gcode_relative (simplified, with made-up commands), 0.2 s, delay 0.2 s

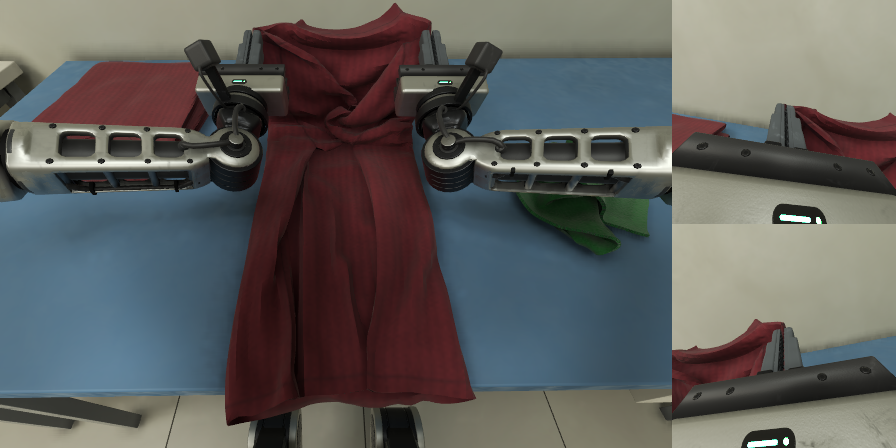R 605 -138 968, 96 0 27, 0 -100 0, 4. L 604 123 968, 96 0 26, 0 -100 0, 2. Base. Head 0 52. Camera 115 0 1156, 62 0 -79, 0 -100 0

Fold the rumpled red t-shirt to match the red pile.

T1 G91 G1 X-0.3 Y-0.2 Z0.6 A0.1 B-0.1 C0.2 S1.7
T2 G91 G1 X0.0 Y0.0 Z0.0 A0.0 B0.0 C0.0 S1.5
